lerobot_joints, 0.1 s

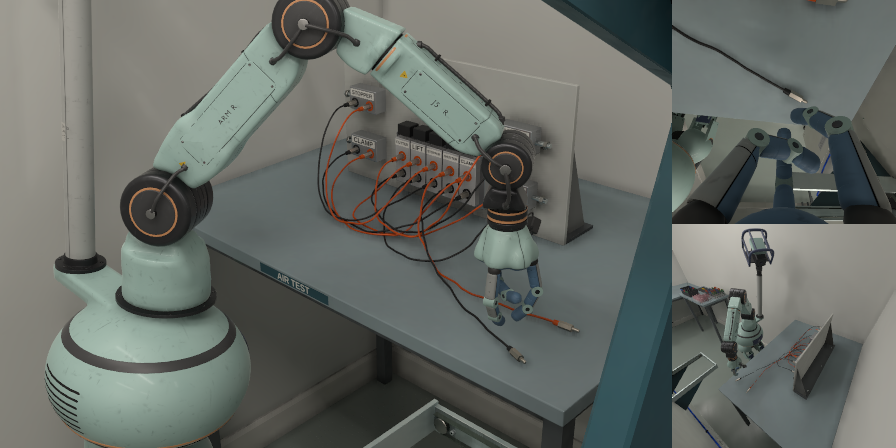R joints 54 30 95 7 48 52, 290 -434 80, -1 -4 -100, -34 -94 5, 26, tips 0 28 103, 15 9 147, -15 9 147. Torso joints 249. Base. Camera -644 -1115 778, 59 68 -43, 74 -67 -4
{"j1.pos": 53.9, "j2.pos": 29.7, "j3.pos": 95.4, "j4.pos": 7.0, "j5.pos": 48.2, "j6.pos": 51.6, "grip.pos": 18, "thumb_x.pos": 0.0, "thumb_y.pos": 28.3, "thumb_z.pos": 102.6, "index_x.pos": 14.9, "index_y.pos": 8.7, "index_z.pos": 146.7, "middle_x.pos": -15.4, "middle_y.pos": 9.0, "middle_z.pos": 147.0, "t1.pos": 249.4, "forward.pos": 0.0, "left.pos": 0.0, "turn_left.pos": 0.0}

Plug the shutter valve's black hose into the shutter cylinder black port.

{"j1.pos": 53.2, "j2.pos": 30.9, "j3.pos": 95.1, "j4.pos": 7.0, "j5.pos": 47.3, "j6.pos": 52.3, "grip.pos": 18, "thumb_x.pos": 0.0, "thumb_y.pos": 28.7, "thumb_z.pos": 101.9, "index_x.pos": 14.9, "index_y.pos": 8.6, "index_z.pos": 146.7, "middle_x.pos": -15.3, "middle_y.pos": 9.1, "middle_z.pos": 147.1, "t1.pos": 249.4, "forward.pos": -0.1, "left.pos": 0.0, "turn_left.pos": 0.0}
